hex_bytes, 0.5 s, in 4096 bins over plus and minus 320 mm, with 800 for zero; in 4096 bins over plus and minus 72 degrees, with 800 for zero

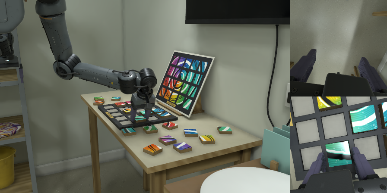R -28 413 1168, -17 91 37, 91 0 42, 59. L -671 279 1329, 0 100 0, 91 0 42, 94. Base. Camera 1246, 0 26 96, 100 1 0

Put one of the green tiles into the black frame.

8267FF7A17FE7F57FE6D3800800800800800800000800800800
